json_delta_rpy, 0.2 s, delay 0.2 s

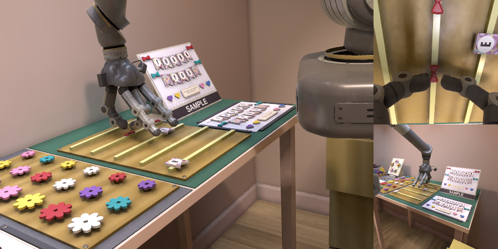R 587 -169 28, -6 2 -100, -94 33 6, 14, tips 0 -20 158, 30 124 157, 0 17 160, -30 119 162. Camera 151 700 321, 29 -91 -30, -96 -28 -9

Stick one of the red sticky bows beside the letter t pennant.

{"arm": {"position": {"x": 0.1, "y": 0.3, "z": -2.6}}}
